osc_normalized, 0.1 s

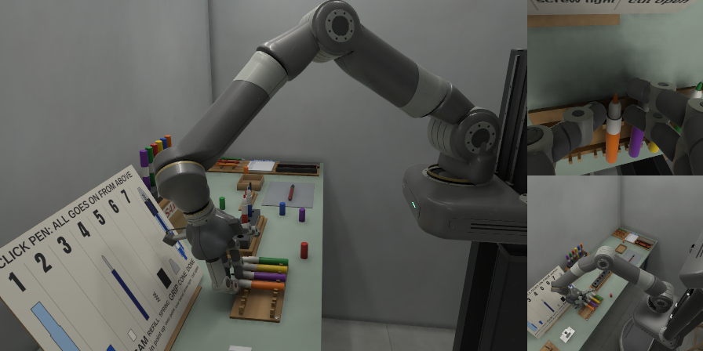R 543 219 39, -28 -26 -92, 0 -96 27, 17, tips 0 -21 176, 30 19 178, 0 19 178, -30 124 157. Base. Camera 365 950 522, 15 -94 -32, -99 -15 -1

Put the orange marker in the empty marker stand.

[0.000, -0.003, -0.004, 0.000, 0.000, 0.000, 0.77, 0.000, 0.000, 0.000, 0.000, 0.000, 0.000, 0.000, 0.000, 0.000, 0.000, 0.000, 0.000, 0.000, 0.000, 0.000]
